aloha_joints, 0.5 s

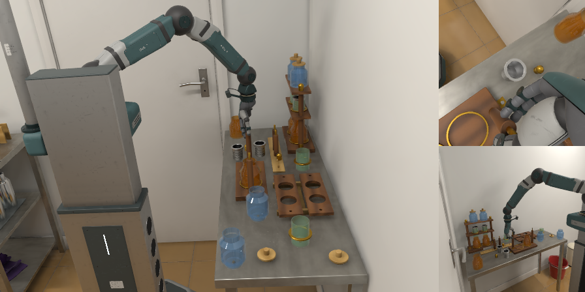R joints 57 60 80 41 -70, 337 -467 159, -59 -13 -80, 77 19 -60, 24, tips 15 28 124, 24 64 125, 6 71 126. Torso joints 781. Base. Camera -1188 -505 847, 90 9 -43, 6 -99 -9
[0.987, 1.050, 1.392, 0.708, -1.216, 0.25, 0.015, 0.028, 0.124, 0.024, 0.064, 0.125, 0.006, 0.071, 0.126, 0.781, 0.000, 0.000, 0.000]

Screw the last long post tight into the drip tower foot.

[1.058, 1.077, 1.333, 0.730, -0.159, 0.10, 0.016, 0.041, 0.120, 0.023, 0.057, 0.123, 0.006, 0.060, 0.122, 0.781, 0.000, 0.000, 0.000]
